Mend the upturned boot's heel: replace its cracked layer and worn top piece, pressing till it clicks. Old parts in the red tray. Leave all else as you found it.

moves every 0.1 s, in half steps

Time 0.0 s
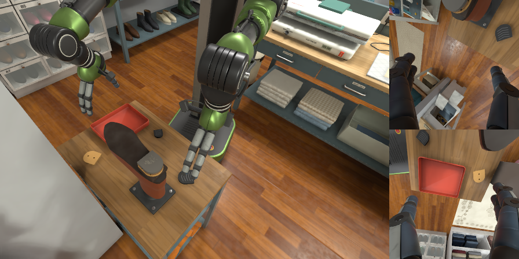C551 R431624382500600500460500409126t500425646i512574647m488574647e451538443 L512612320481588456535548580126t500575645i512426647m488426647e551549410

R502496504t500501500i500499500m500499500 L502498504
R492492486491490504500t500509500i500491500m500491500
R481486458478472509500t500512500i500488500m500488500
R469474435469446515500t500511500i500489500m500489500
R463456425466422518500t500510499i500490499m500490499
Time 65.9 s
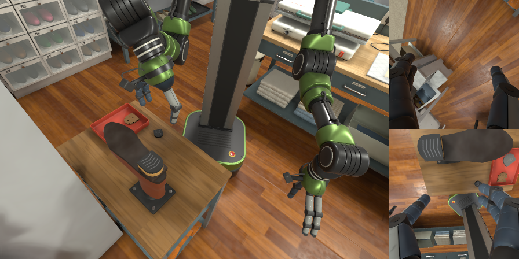C551 R483598347499600500423499564085t500449645i512550647m488550647e487598422 L591655303494588453511548587126t500575645i512426647m488426647e603593400

done
